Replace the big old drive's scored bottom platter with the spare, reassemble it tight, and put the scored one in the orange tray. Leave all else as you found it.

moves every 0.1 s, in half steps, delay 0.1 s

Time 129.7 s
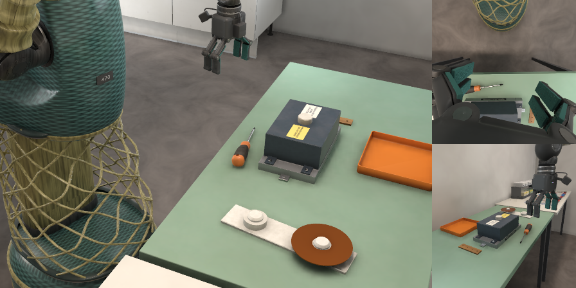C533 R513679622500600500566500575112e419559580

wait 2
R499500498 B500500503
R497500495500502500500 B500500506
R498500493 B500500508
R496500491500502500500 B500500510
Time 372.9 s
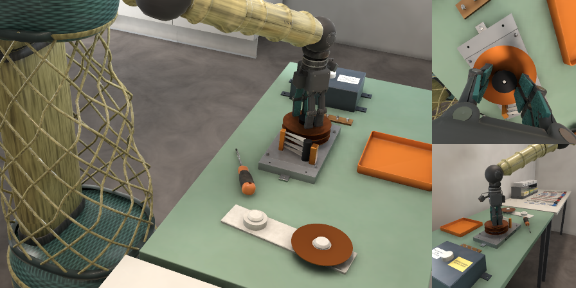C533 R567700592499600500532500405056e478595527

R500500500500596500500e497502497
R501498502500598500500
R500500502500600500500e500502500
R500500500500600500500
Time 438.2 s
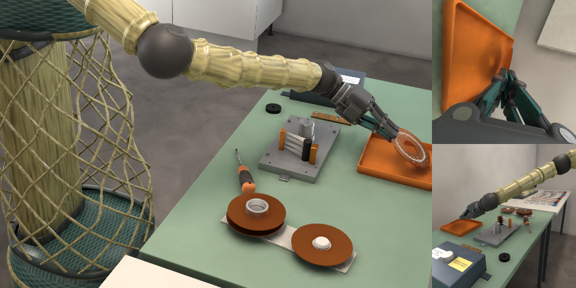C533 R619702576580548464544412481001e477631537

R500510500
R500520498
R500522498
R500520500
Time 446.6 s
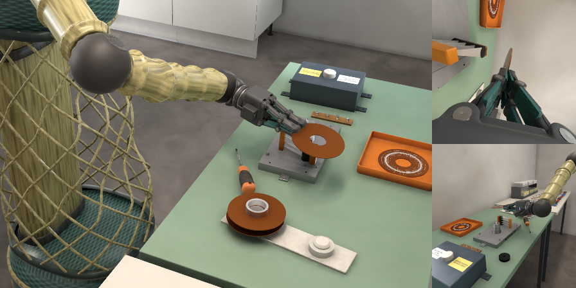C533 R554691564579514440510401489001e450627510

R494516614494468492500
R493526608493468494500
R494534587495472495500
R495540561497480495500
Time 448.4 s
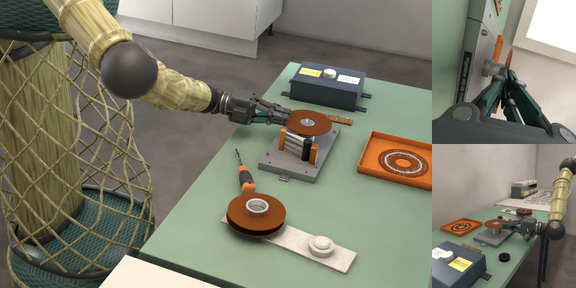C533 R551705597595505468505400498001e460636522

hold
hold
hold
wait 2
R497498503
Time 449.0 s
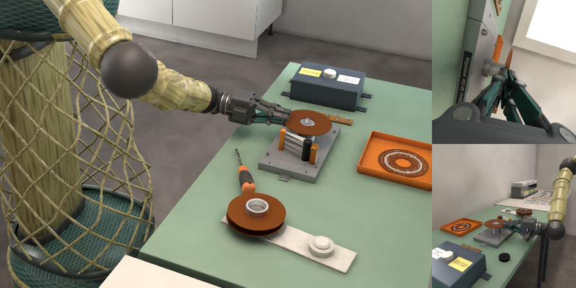C533 R552705597595505468505400498001e460636522

R497496503500498502500
R499496504
hold
hold
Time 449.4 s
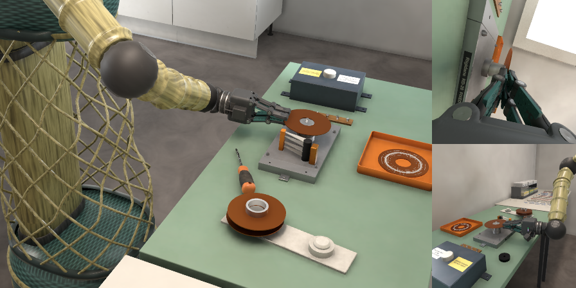C533 R551704598595506469506400498001e460635522

R500502500
R500506500
R500508500
R500508502
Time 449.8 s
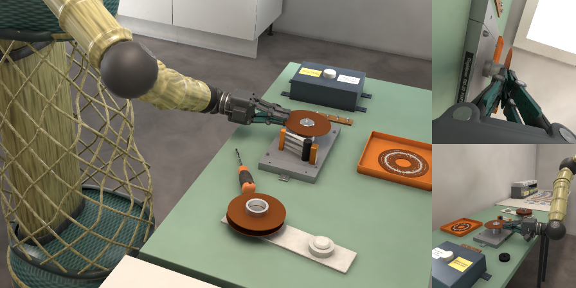C533 R551705598595506469506400498001e460635522

R500510502
R500510502
R500510500
R500510500
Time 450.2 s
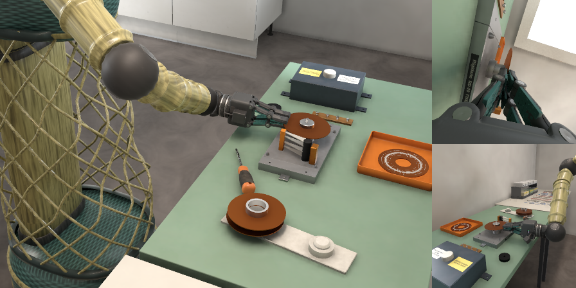C533 R551707598595506469506400498001e460636523

R500510500
R500510502
R500510502
R500508500
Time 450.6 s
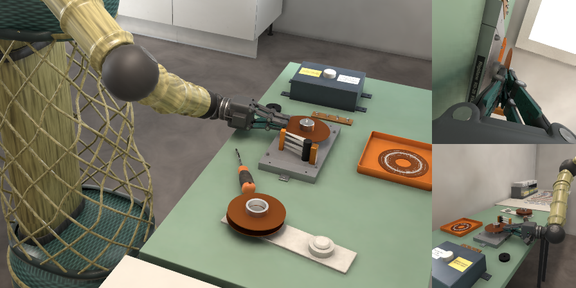C533 R551710598595506469506400498001e461638523

R500508500
R500510500
R500510500
R500508500
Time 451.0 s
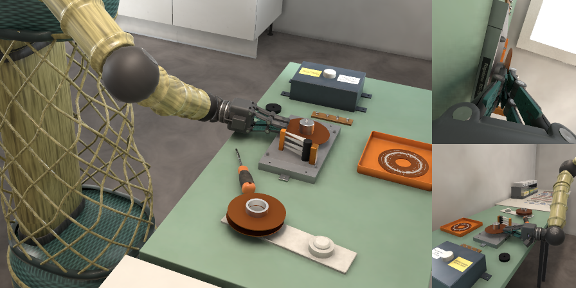C533 R551712598595506469506400498001e461639524

R500506500
R500504502
hold
hold
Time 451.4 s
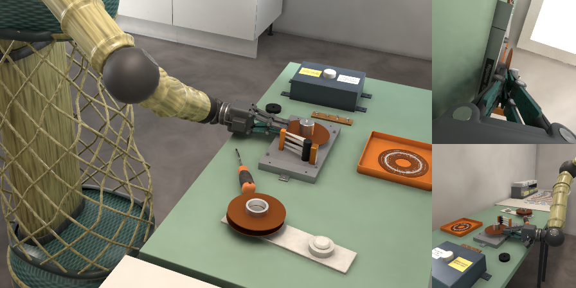C533 R551713598595506469505400498001e461640525

hold
R500500500500500500510
R500500500500500500506
hold
hold
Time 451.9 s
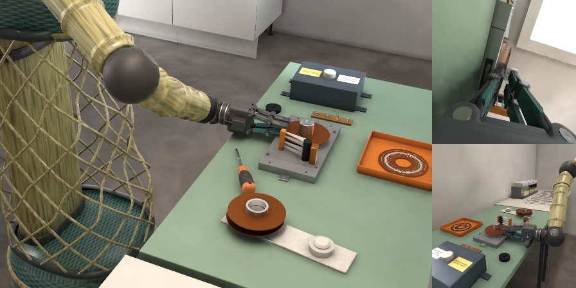C533 R551713598595505469505400499014e461640525

R495502503
R484502506
R469498507502498500506
R458488502508496502500
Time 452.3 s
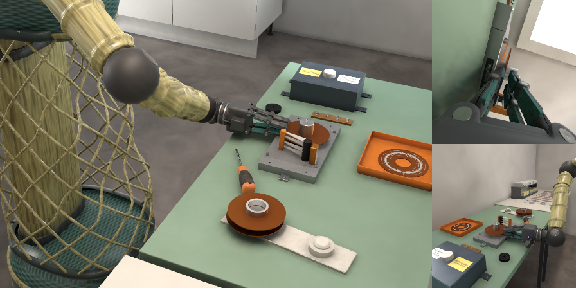C533 R550713598595506469505400499011e460640525

R459474483521490505511
R464462456539480508500e420438409
R470456432550472513507e391414392
R475458421554468516500
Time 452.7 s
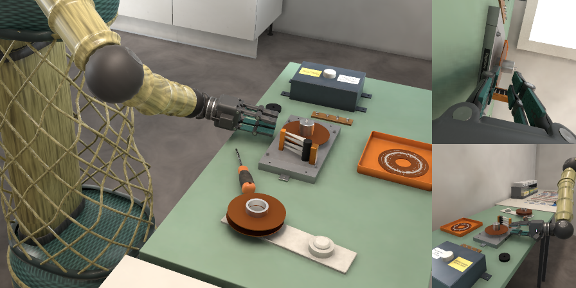C533 R541708594597514478510402483027e450633513

R480460416551468517506
R482466415546468520500
R485470414540470521506
R485474412536472521500
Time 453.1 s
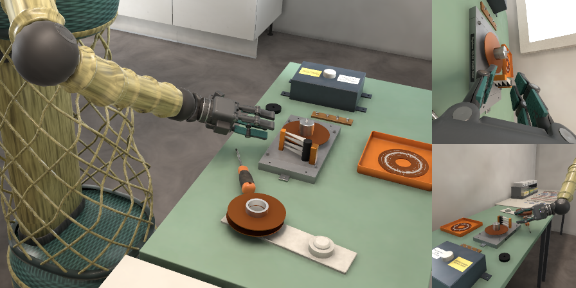C533 R536700577595529508529417452039e424613494

R487480412531474524506
R491486415525478525500
R493490422517482523504
R494494434511488521500
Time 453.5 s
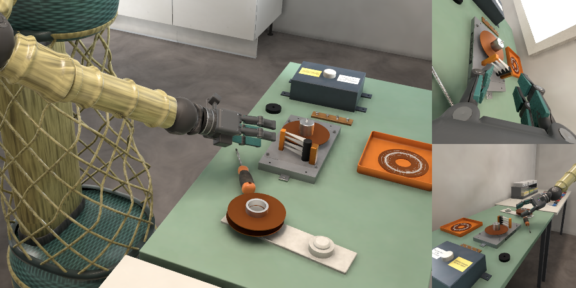C533 R533696559586539533551437442052e400606487

R494498443507492520509
R494500434504492526500
R493504414499490537503
R495506406494494546500e522450493
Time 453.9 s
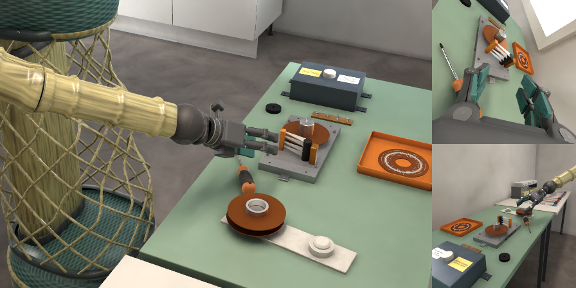C533 R531696544575551543566451443065e387612487

R495512414488500548500e538448495
R494514426479504548500e550446498
R494512433475508551500e564442502
R496512441470512552500e581442506
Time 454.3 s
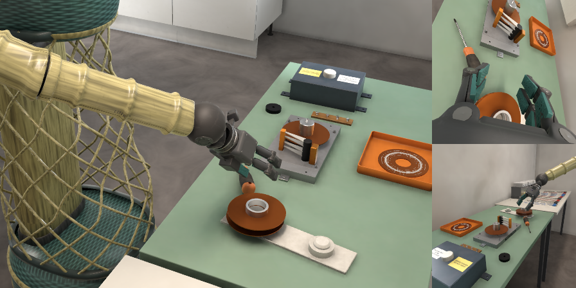C533 R530698525552576539580473447067e393601486

R499514448468516552500e584450511
R499512454467518549500
R498508460470518546500
R497508470474514539500
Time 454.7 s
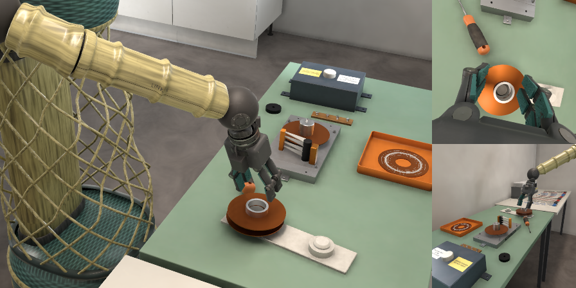C533 R528701513522596516580492441067e409591487

R499502479479512528500
R501502490485508517500
R501500496494502509500
hold
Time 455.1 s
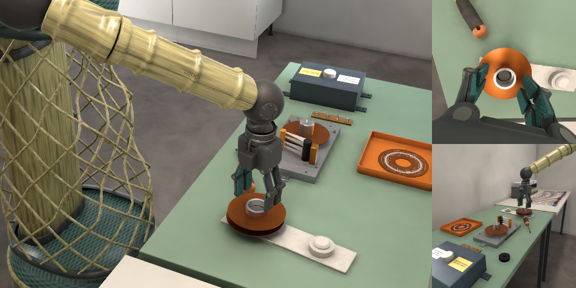C533 R528702508501600501575500434067e423586491

hold
hold
hold
hold
R501498504
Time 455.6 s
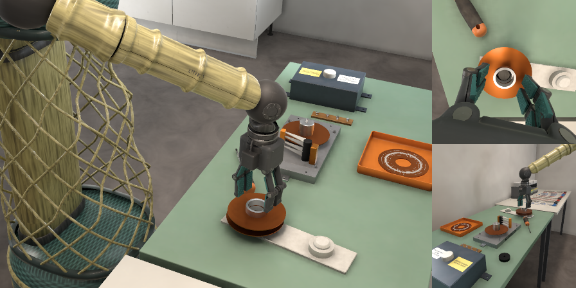C533 R528702508500600500576500435067e424586491

hold
hold
hold
R500514498500500500497
R499528496e506518501
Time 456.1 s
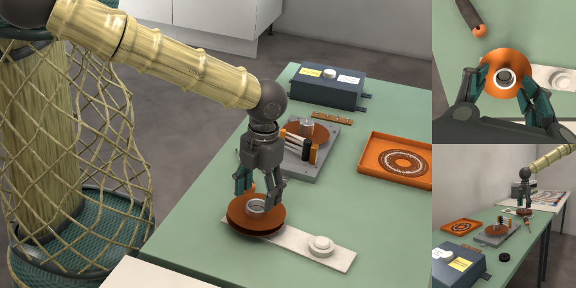C533 R528702508500600500576500435067e424586491

R499532496e508518502
R500526498
R502512500
R500504502498500500500
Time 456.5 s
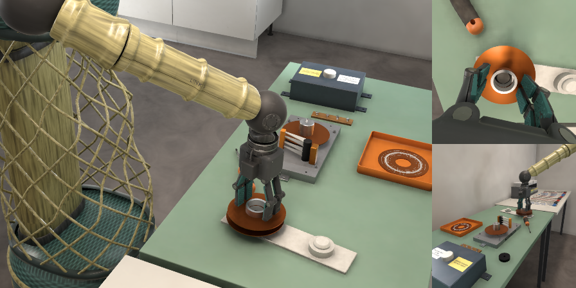C533 R528708507500600501576501435064e426589492

hold
hold
hold
R500498502500500500473
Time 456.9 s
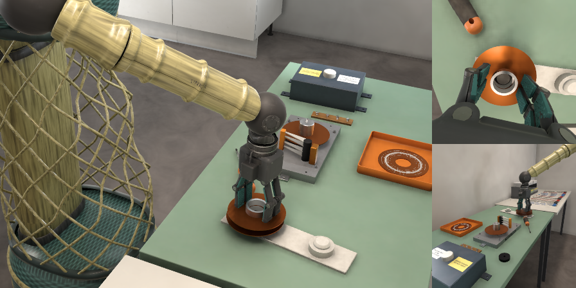C533 R528709507500600500576500435064e426589492

R500498502
hold
hold
hold
